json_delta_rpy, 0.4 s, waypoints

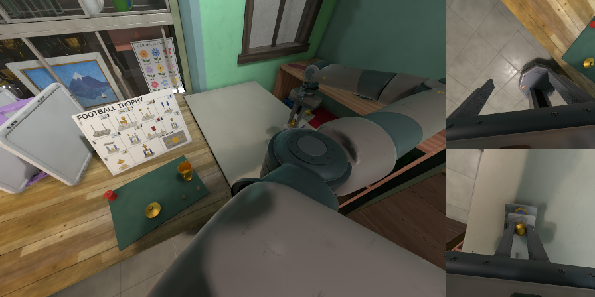R 142 -777 196, 0 0 -100, 95 -30 0, 26. L 410 364 395, 0 0 -100, 37 -93 0, 128. Base. Head -55 50. Camera 96 -65 707, 37 -53 -76, -82 -57 0

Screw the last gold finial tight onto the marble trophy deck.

{"right": {"position": {"x": 0.5, "y": -0.1, "z": -0.1}, "rotation": {"roll": 0.0, "pitch": 0.1, "yaw": -58.3}, "grip": 0.00}, "left": {"position": {"x": 0.2, "y": 0.4, "z": 0.2}, "rotation": {"roll": -0.1, "pitch": 0.0, "yaw": 0.0}}, "base": {"forward": 0.0, "left": 0.1, "turn_left": 0.0}}
